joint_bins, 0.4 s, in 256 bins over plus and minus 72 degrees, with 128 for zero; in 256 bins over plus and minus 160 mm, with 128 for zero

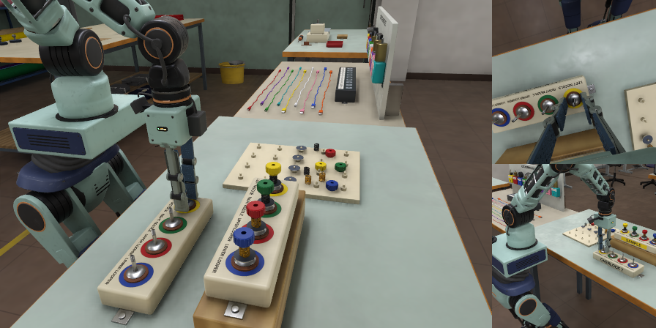R joints 82 41 65 121 -50 51 12, 385 -203 922, 1 0 -100, -1 100 0, 34. Torso joints 368. Base. Camera 661 -720 1277, -26 85 -46, 96 27 -3

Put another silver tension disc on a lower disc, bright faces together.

129 127 130 128 130 129 127 77 128 128 128 128
